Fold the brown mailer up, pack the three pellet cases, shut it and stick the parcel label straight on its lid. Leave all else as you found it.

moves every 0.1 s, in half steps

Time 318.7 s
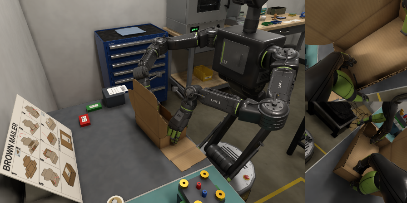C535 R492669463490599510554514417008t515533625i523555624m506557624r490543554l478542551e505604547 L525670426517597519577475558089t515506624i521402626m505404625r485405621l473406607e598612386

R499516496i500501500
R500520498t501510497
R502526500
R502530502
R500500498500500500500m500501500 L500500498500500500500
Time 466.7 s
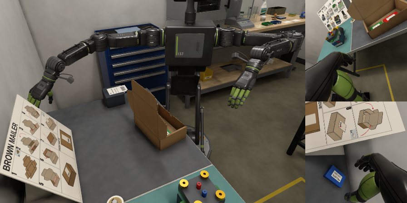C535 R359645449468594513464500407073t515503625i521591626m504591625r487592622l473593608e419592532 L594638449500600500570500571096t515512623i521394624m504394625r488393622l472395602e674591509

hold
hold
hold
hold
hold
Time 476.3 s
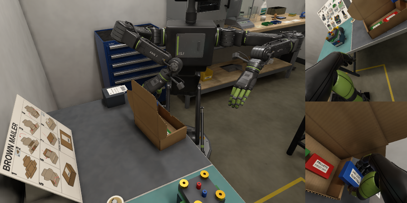C535 R493646459484594531411500455045t515521624i521580625m504581625r487576622l473577609e462568488 L594638449500600500570500572096t515512623i521394624m504394625r488393622l472395602e674591509

R543498413498486500500
R543498413498484500500
R540498418498484500500
R522498450
R505498485
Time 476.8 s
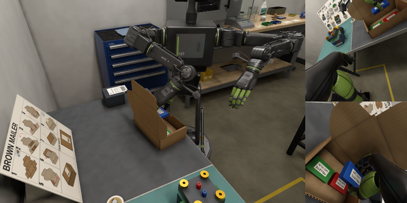C535 R503646437480594529417500444045t514521624i521580625m504581625r487576622l473577609e476572481 L594638448500600500570500572096t515512623i521394624m504394625r488393622l472395602e674591509

hold
hold
hold
hold
R498500502
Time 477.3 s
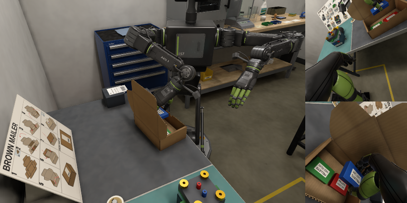C535 R503646437480594528417499444045t514521624i521580625m504581625r487576622l473577609e476573481 L594638449500600500570500572096t515512623i521394624m504394625r488393622l472395602e674591509

R496500503
hold
hold
R496498503t501521495
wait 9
Rt502521495
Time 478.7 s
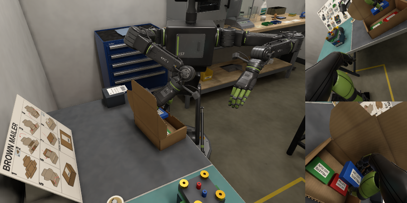C535 R502647437480594528417499444045t515521624i521580625m504581625r487576622l473577609e476573481 L594638449500600500570500572096t515512623i521394624m504394625r488393622l472395602e674591509

hold
hold
hold
hold
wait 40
R498538500
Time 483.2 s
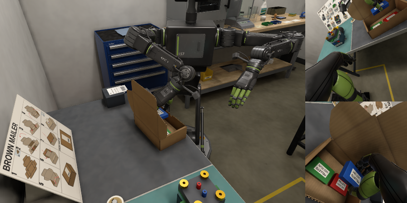C535 R502647437480594528417499444045t515521624i521580625m504581625r487576622l473577609e476573481 L594638449500600500570500572096t515512623i521394624m504394625r488393622l472395602e674591509

R498578500
R498584502
R498566502
R498546502
R498532502t500516496i500491499m500496499
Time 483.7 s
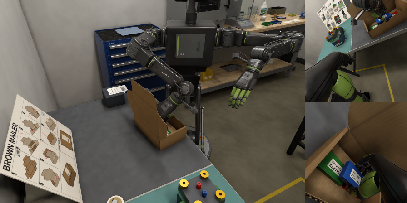C535 R502666437480594529417499444045t515521624i521580625m504581625r487576622l473577609e478584478 L594638448500600500570500572096t515512623i521394624m504394625r488393622l472395602e674591509

R498516502t500505499i500497500m500499500r500499500
Rt500499500i500501500m500501500r500501500l500501500
Rt500497500i500503500m500503500r500504500l500504500
Rt500495500i500505500m500505500r500506500l500505500
Rt500489500i500506500m500506500r500509500l500508500
